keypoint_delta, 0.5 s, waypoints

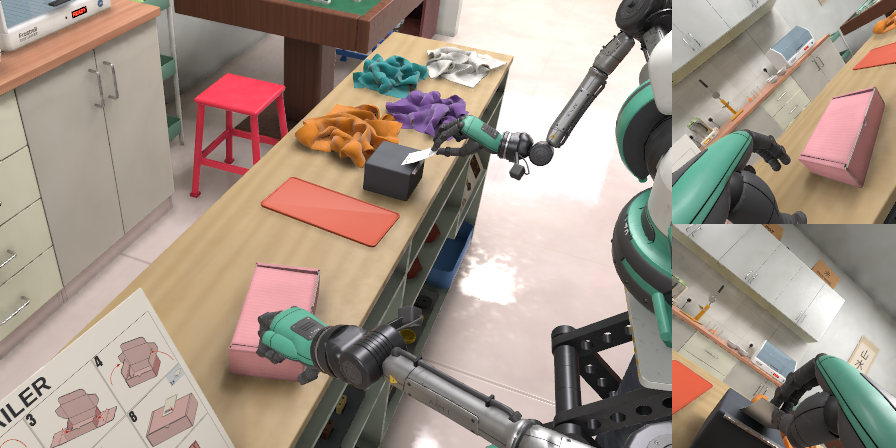R 269 746 1314, -72 62 30, -57 -79 25, 0, tips 15 40 123, 24 51 124, 7 51 125, -10 40 59, -21 40 53. L -30 732 665, -24 94 24, 65 34 -68, 56, tips 15 -11 124, 24 -82 125, 6 -82 125, -10 -40 66, -22 -39 60. Base. Camera 873, 3 59 80, 100 -5 0

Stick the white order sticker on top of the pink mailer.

R498481500503503499498496501t502510496i498495498m499495497r500502497l500501498 L500499501497499502503502496t500500500i500500500m500500500r500499499l500500499
